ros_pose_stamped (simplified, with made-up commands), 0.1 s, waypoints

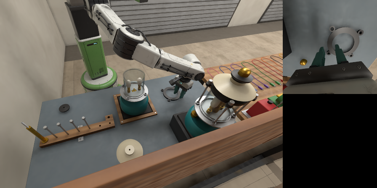R 800 252 45, 0 0 -100, -100 -9 0, 35. Base. Camera 1107 -257 637, -54 39 -75, 55 83 4
pose: {position: {x: 0.8000, y: 0.2519, z: 0.0446}, orientation: {x: 0.737, y: -0.675, z: 0.000, w: 0.000}}
gripper: {position: 0.0353}
base: {forward: 0.0000, left: 0.0000, turn_left: 0.000}

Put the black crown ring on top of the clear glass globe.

pose: {position: {x: 0.8000, y: 0.2519, z: 0.0406}, orientation: {x: 0.737, y: -0.676, z: 0.000, w: 0.000}}
base: {forward: 0.0005, left: -0.0002, turn_left: 0.000}
